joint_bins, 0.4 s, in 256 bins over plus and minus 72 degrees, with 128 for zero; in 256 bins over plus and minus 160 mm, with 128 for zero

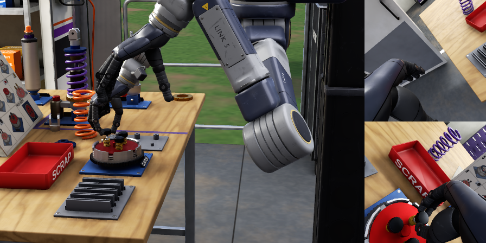R joints 37 97 -122 103 46 -37 74, 503 -114 102, 0 -1 -100, 94 35 0, 17, tips 15 30 124, 23 62 126, 6 62 125, -10 43 56, -22 42 51. L joints -85 -66 143 127 86 -111 15, 305 369 328, 0 0 -100, -100 0 0, 96, tips 15 12 123, 21 -106 124, 4 -106 125, -13 -107 122, -28 -104 102. Torso joints 565. Base. Camera 61 1433 603, 14 -95 -29, -99 -15 -1

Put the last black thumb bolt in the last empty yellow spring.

127 127 126 127 125 129 131 6 128 128 128 128 128 128 128 128 128 128 128 128 128 128 128 128 128 128 128 128 128 128 255 128 128 128 128 128 128 128 128 128 128 128 128 128 128 128 127 128 128 128
